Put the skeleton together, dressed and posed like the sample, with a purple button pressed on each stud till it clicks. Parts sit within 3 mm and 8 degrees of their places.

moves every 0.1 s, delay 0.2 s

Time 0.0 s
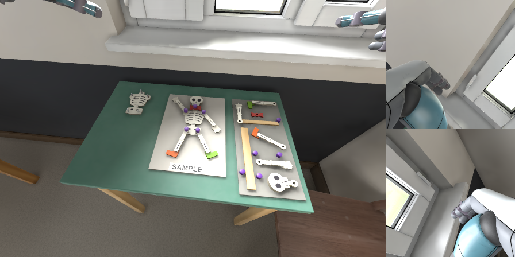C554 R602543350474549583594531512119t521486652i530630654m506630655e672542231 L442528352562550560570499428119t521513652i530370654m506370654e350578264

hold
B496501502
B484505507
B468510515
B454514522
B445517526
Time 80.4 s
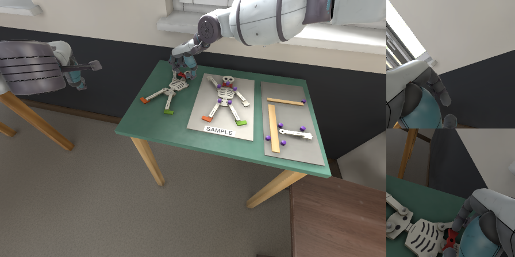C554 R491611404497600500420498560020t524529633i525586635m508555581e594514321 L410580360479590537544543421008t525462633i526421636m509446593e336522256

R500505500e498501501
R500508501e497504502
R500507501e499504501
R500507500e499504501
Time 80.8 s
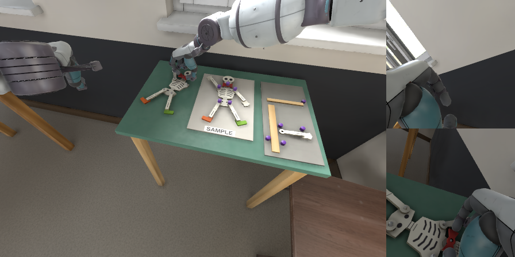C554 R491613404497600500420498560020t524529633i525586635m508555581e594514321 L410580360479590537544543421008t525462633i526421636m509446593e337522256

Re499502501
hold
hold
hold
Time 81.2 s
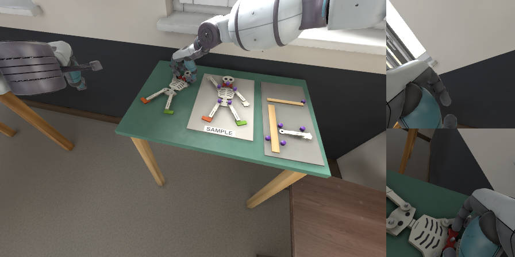C554 R491615404497600500420498560020t524529633i525586635m508555581e593515322 L410580360479590537544543421008t525462633i526421636m509446593e337522256

hold
Rt500501500i500498500
Rt499500500i500499500
Rt500499500i500501500
R500501500
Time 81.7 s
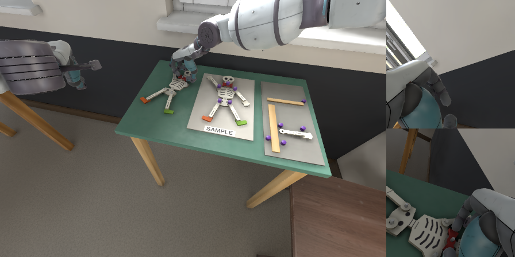C554 R491615404497600500420498560020t524529633i525586635m508555581e593515322 L410579360479590537544543421008t525462633i526421636m509446593e337522256

Rt501498500i500502500
Rt500498500
Rt500495500i499505500m500500501
Ri499505500m500499506
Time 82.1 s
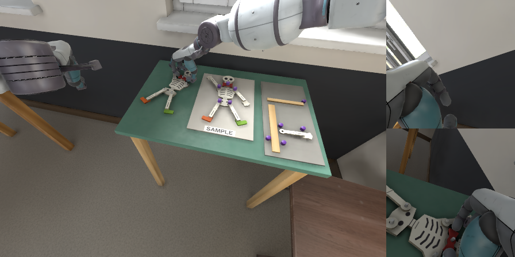C554 R491615404497600500420498560022t524528633i525587635m508555581e593515322 L410579360479590537544543421008t525462633i526421636m509446593e337522256

Rm500500507
Rm500500508
R500496500m500500506
R500489500m500500505
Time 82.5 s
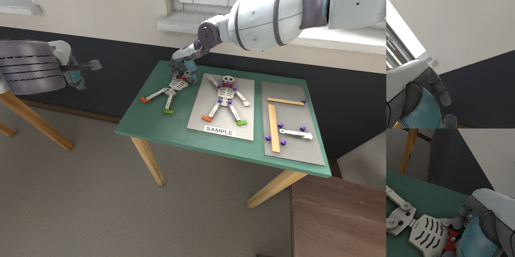C554 R491615404497600500420498560029t524524633i524592635m508554586e593515322 L410579360479590537544543421008t525462633i526421636m509446593e337522256

R506480495502502501500t500503500i501497500
R518474486505506502500t500507500i501494500e521466485
R526476480507509502500t500510500i501490500e525455479
R526485478507509502500t500510500i501495500e523463480
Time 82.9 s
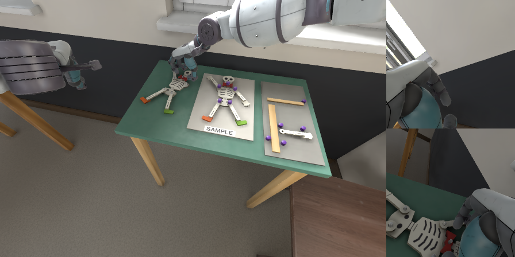C554 R492611403497600501421497561029t524524633i524592635m508554592e595512320 L410579360479591537544543421008t525462633i526421636m509446593e337522256

R522495480506508502500t500502500i501495500e528487483
R520500482506508502500i501497500e540515484
R525500480506509502500t500499500i500497500e555540480
R532498475508511502500t500502500
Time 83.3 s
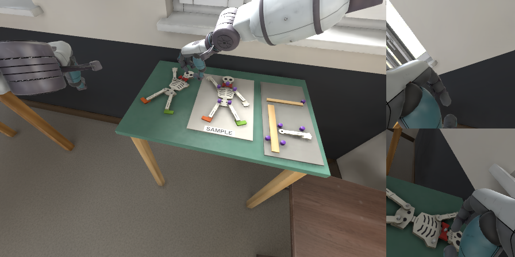C554 R501605396495599511428488569015t524534634i526584635m508555593e605500313 L410580360480590537544543421008t525462633i526421636m509446593e337522256

R538497471509513503500t500500499
R540496468509515503500t500502499i500497499m500500498
R542498467508515503500t500502500i500499500m500500501
R543499467506516502500t500501500i500499500m500499500e540524463
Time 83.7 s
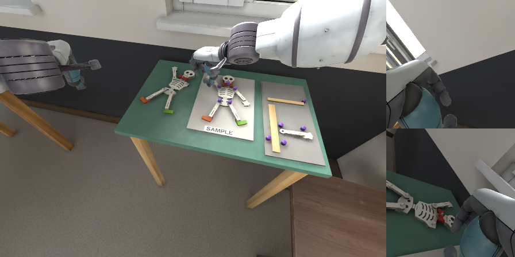C554 R513603386494597522440479577014t524534633i526581635m508555593e627515303 L410579360480590537544543421008t525462633i526421636m509446593e336522256

R543500467504516502500t500501500i500501500m500500501e536515463
R542500467502515501500e530512465
R543502466501515501500i500501500e527510465
R543502467500516501500
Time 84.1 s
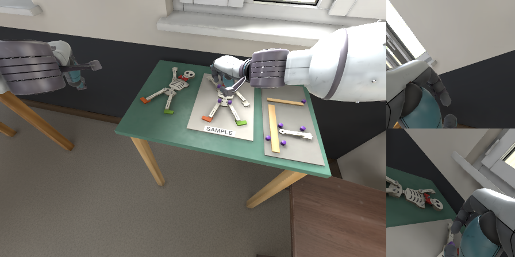C554 R530603374496595532459469586012t524535633i526580635m508554593e645526288 L410580360480590537544543421008t525462633i526421636m509446593e337522256

R542501467500516500500
R542502467499516500500
R543503467498516500500e521504464
R543503467496516500500e518501465
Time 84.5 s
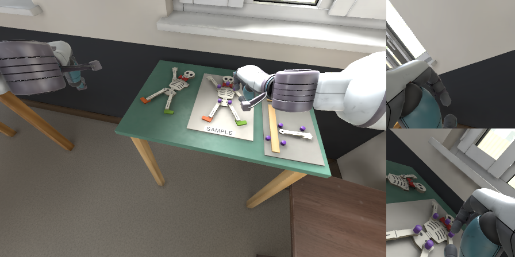C554 R547602361501594534479467592012t524535633i526581635m508554593e656530273 L410580360480590537544543421008t525462633i526421636m509446593e337522256

R543503468495516499500e517498466
R542504468493516499500
R542505469491516500500
R543505470489516501500
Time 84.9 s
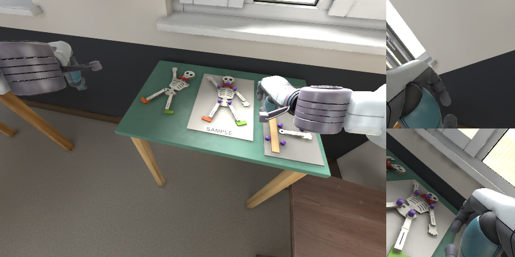C554 R564603347507595531500469595012t524535633i526581635m508554593e664532258 L410580360480590537544543421008t525462633i526421636m509446593e337522256

R543507470488516501500
R543508470487515501500
R538511473487513501500
R528516480490510501500
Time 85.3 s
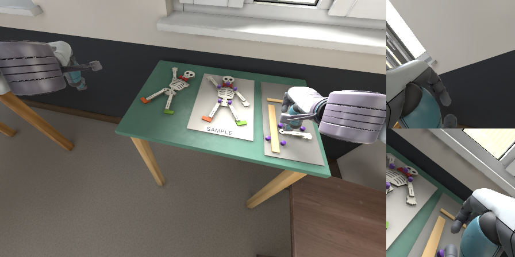C554 R581605334510598517521481596012t524535633i526581635m508554593e669533242 L410580360480590537544543421008t525462633i526421636m509446593e337522256

R517518488493507500500
R507512495
R502505499
hold
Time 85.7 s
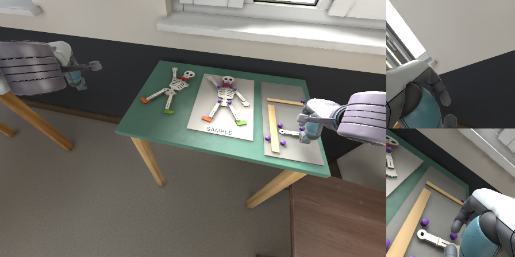C554 R593610325509599503536494593012t524535633i526581635m508554593e671534233 L410580360479590537544543421008t525462633i526421636m509446593e337522256

hold
R500501501500499500500
R499501502
R498501503500498500500
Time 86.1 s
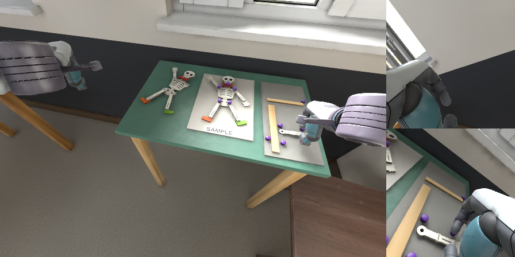C554 R593611325510599502536495593012t524535633i526581635m508554593e671534233 L410580360479590537544543421008t525462633i526421636m509446593e337522256

R498501503
R499501502
hold
hold
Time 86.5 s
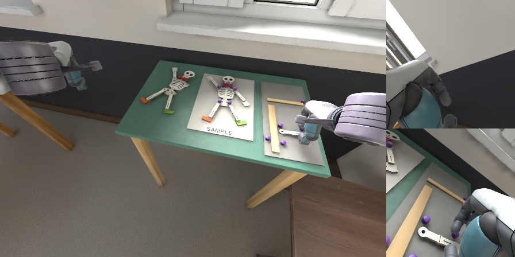C554 R593612326510599502534495594012t524535633i526581635m508554593e671534233 L410580360479590537544543421008t525462633i526421636m509446593e337522256

R500508501e500498503
R501516501500499500500t500501500i500499500e499499504
R501518501
R500513500t500504499i500497499m500500497
Rt500499500i500499500m500500501
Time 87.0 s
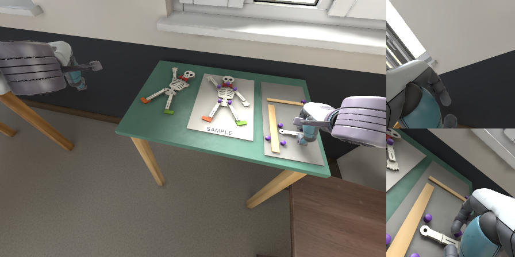C554 R593615326510599502534495594012t524535633i526581635m508554593e671534235 L410580360479590537544543421008t525462633i526421636m509446593e337522256

R500502499t500501500i500498500m500500499
Rt500503499i500497499m500500497
Rt500504499i500496499
Rt500504499m500500496
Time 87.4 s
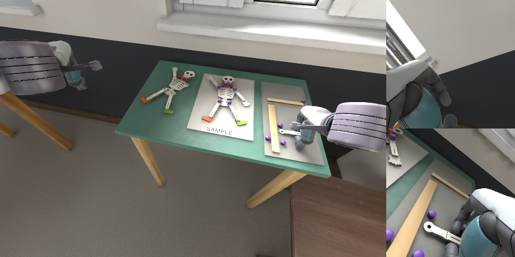C554 R593618326510599502533494594009t524537632i526579635m508554592e671534235 L410580360479590537544543421008t525462633i526421636m509446593e337522256

Rt500503500i500497500m500500496
Rt500503500i500497500m500500496
Rm500500496
Rt500503500i500497500m500500496
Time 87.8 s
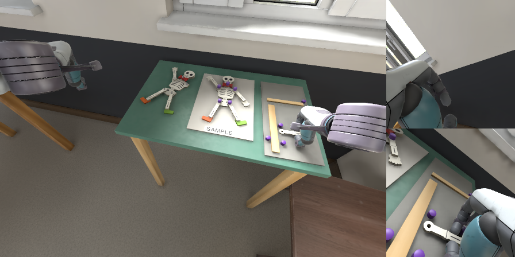C554 R593618326510599502533495594003t524541631i527575634m509555587e671535235 L410580360479590537544543421008t525462633i526421636m509446593e337522256

Ri500497499m500500496
Rt501505499i501495499m500500496
Rm500501497
Rt501506498i501494498
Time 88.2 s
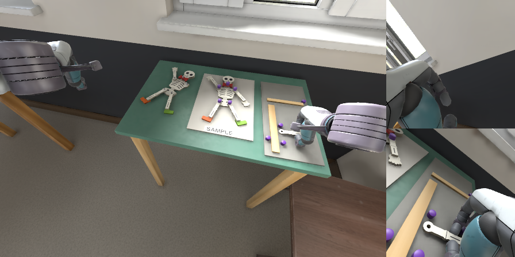C554 R593618326510599502533495594001t524543632i527573634m509555582e671534235 L410580360479590537544543421008t525462633i526421636m509446593e337522256

hold
Rt501506498
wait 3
R500497500
R500493500
R500488501
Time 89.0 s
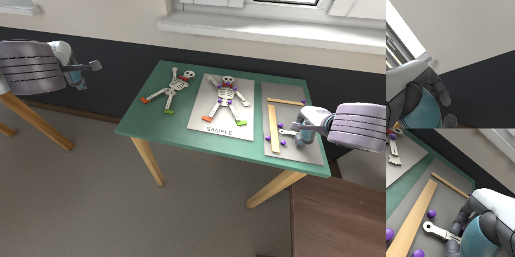C554 R593618326510599502533495594000t524544632i527572634m509556579e671534235 L410580360479590537544543421008t525462633i526421636m509446593e337522256

R498484502500501500500
R487477507500505500500
R474474514500510501500
R460481522500514501500e476485574
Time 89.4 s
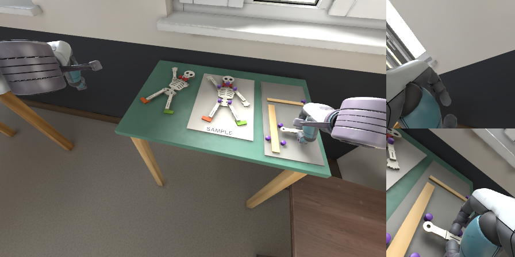C554 R593614326510599502534495594000t524544632i527572634m509556579e671534234 L410580360479590537544543421008t525462633i526421636m509446593e337522256

R453492527500517501500
R450499528500519500500
R450500528500519500500
R450500527500519500500e448498577
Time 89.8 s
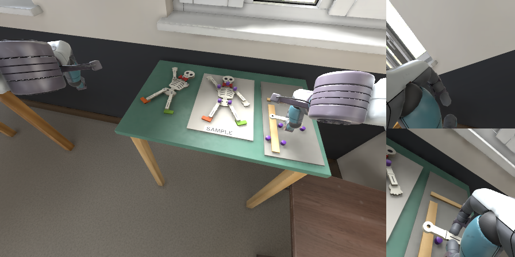C554 R580606334508600501550495587000t524544632i527572634m509556579e663529259 L410579360479590537544543421008t525462633i526421636m509446593e337522256

R451499527500519500500e445499569
R450499527501519500500e441494563
R450501527501519501500e437481557
R450499527501518501500e433466551
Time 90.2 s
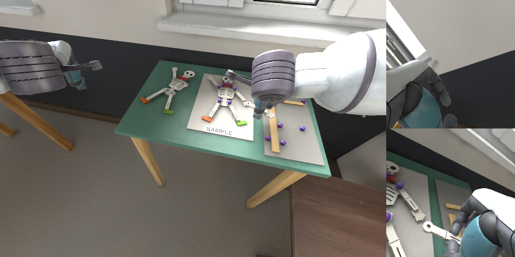C554 R560606345507600499571495570000t524544632i527572634m509556579e643529290 L410580360479590537544543421008t525462633i526421636m509446593e337522256

R451499527501518501500e430459544
R451499527501518500500e429465538
R451499527501519500500e428472532 Le500502499
R451501526501519501500e432486527
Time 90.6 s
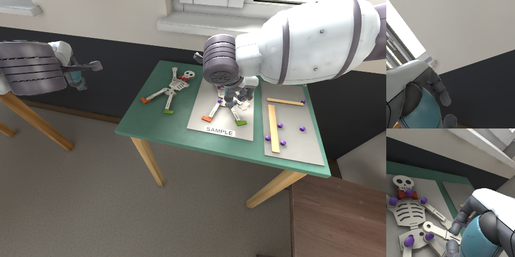C554 R540607355505600499587496550000t524544632i527572634m509556579e617519311 L410580360479590537544543421008t525462633i526421636m509446593e337522256

R451498527501519501500e431485522
R451500527501518501500e435494518
R451499527501518500500e439505515
R451503526502518500500e443518513
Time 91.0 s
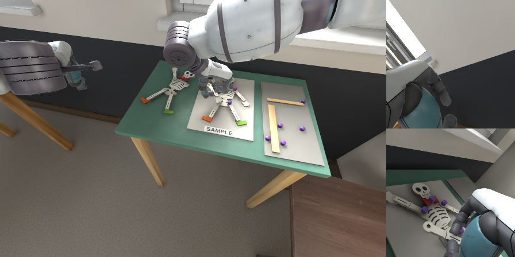C554 R523607365505600499596496528000t524544632i527572634m509556579e589510322 L410580360479590537544543421008t525462633i526421636m509446593e337522256

R454506525502517500500e445521510
R466516518501512501500e458522507
R480520512501507501500
R493516505501503500500
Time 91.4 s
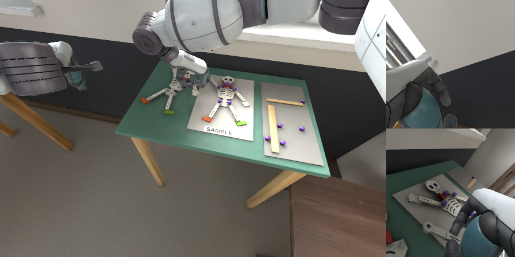C554 R501608377504600499600496500000t524544632i527572634m509556579e564516328 L410580360479590537544543421008t525462633i526421636m509446593e337523256

R499507501501501500500
hold
hold
hold
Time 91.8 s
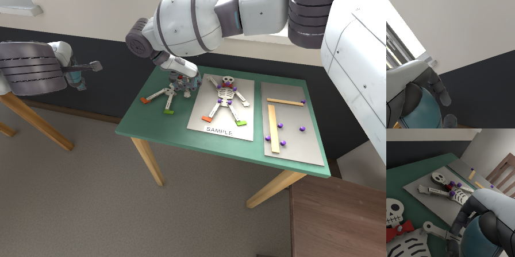C554 R495614380504600499600496493000t524544632i527572634m509556579e557521329 L410580360479590537544543421008t525462633i526421636m509446593e337522256

R499502502500499500500
R498504503500499499500
R498505503
R499504501
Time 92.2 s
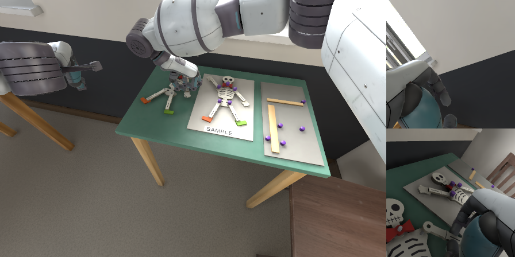C554 R495614380504600499600496494000t524544632i527572634m509556579e557521329 L410580360479590537544543421008t525462633i526421636m509446593e337523256

R500503500
R500503500
R500505500
R500507500
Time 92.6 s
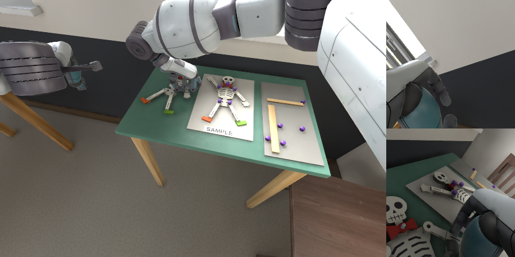C554 R495615381505600499600495494000t524544632i527572634m509556579e556522329 L410580360479590537544543421008t525462633i526421636m509446593e337523256

R500508500
R500507500
hold
R500502500
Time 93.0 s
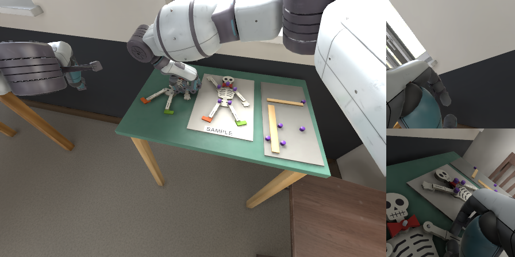C554 R495618381505600499600495494000t524544632i527572634m509556579e555524329 L410580360479590537544543421008t525462633i526421636m509446593e337522256

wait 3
Rt500503499i500497499
Rt499500500i500499500
Rt500499500i500501500
hold
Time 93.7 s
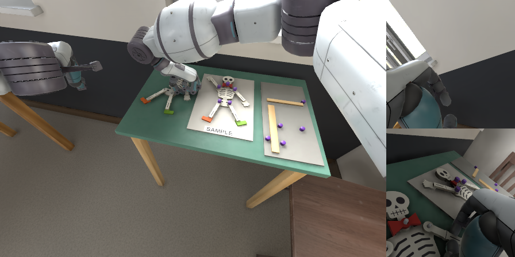C554 R495619381505600500600495494000t524544632i527572634m509556579e555525329 L410580360479590537544543421008t525462633i526421636m509446593e337523256

Rt501499500i500501500
Ri500501500
Rt500496500i499504500
Ri500504499
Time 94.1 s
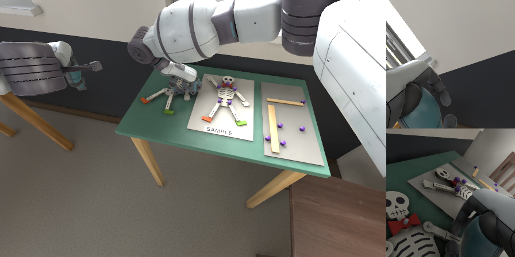C554 R495619381505600500600495494002t524542632i527574635m509556579e555525329 L410580360479590537544543421008t525462633i526421636m509446593e337523256

Ri500502499
Rt500499500
R500493500
R500480500e502486499
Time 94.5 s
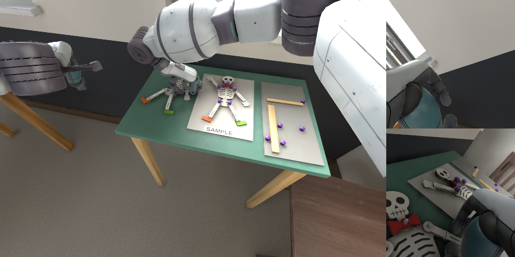C554 R495619381505600500600495494008t524539632i527578634m509556579e555525329 L410580360479590537544543421008t525462633i526421636m509446593e337523256

R506470496502497501500t500497500i499503501m500499504e515474497
R517467490506492502500i499504501m500499508
R529473484509488502500t500497501m500498509
R536483480511486502500m500500508
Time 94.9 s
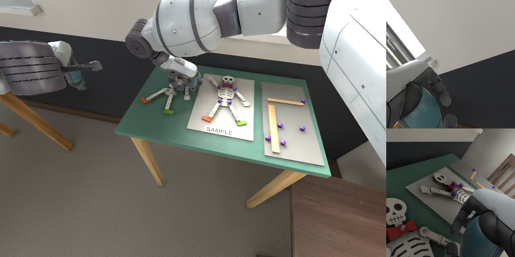C554 R496612380504600500600496495008t524538632i527578634m509555580e557519329 L410580360479591537544543421008t525462633i526421636m509446593e337522256

R538493478511485501500m500500506
R538497478511484500500e551481485
R539497478510484499500m500500503e547480483
R540497477508483498500e545481481
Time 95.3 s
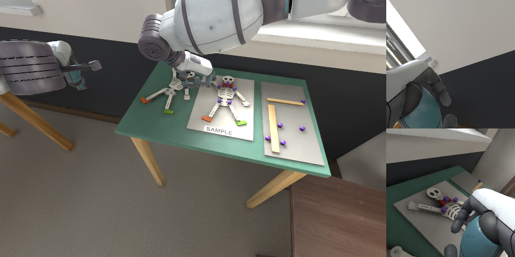C554 R508604374500599515599498513012t524535633i526581635m509554590e578508325 L410580360480590537544543421008t525462633i526421636m509446593e337522256

R542498476507483496500e547488480
R544499476505482494500e554501478
R544500477503482494500e557508475
R545501477501482493500e561515471
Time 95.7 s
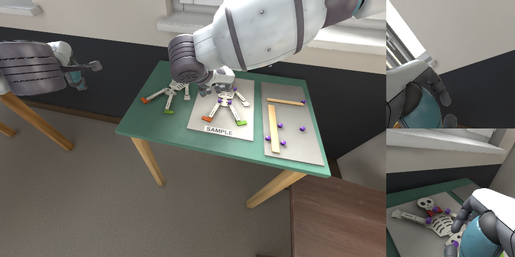C554 R524603365498596528593492536012t524535633i526581635m509554593e597501317 L410580360480591537544543421008t525462633i526421636m509446593e337523256

R544500477500483493500e561519467
R544500477500483492500e562519462
R544501478499482493500e560519455
R543503478496482493500e562522448
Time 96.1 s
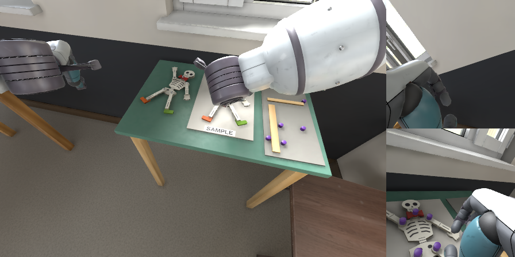C554 R542603355499595530580483557012t524535633i526581635m509554593e621506306 L410579360480591537544543421008t525462633i526421636m509446593e337522256

R542503479494483494500e560524442
R541503480492484495500e556522437
R539503481491484496500e550520435
R537503483489484497500e543518434
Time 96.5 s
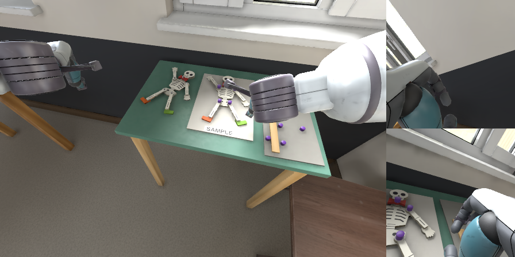C554 R559604347502597525562479576012t524535633i526581635m509554593e645515286 L410580360480590537544543421008t525462633i526421636m509446593e337523256

R536505483488484499500e537517433
R536507484488484500500e532521432
R532512486489487501500e524518444
R524518490492490501500
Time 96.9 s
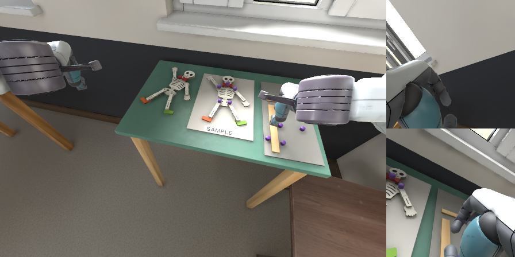C554 R574605339502599512542488590012t524535633i526581635m509554593e662522260 L410580360480590537544543421008t525462633i526421636m509446593e337522256

R513518495495494501500
hold
hold
hold
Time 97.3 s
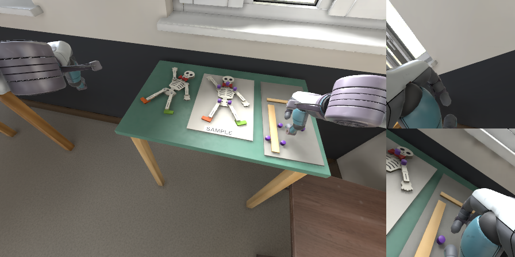C554 R584611334501600500528500596012t524535633i526581635m509554593e669528244 L410580360479590537544543421008t525462633i526421636m509446593e337522256

R500500500
hold
R496503503
R493506505
R493510506
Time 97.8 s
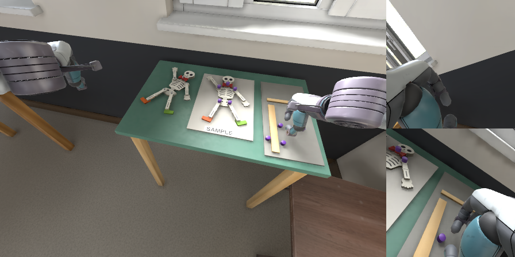C554 R584612334501600500528500596012t524535633i526581635m509554593e669528243 L410580360479590537544543421008t525462633i526421636m509446593e337522256

R496511504t500501500i500499501
R498511502t500502499i500499500m500500499
R499509500t500501500i500499500m500501500
R500506499
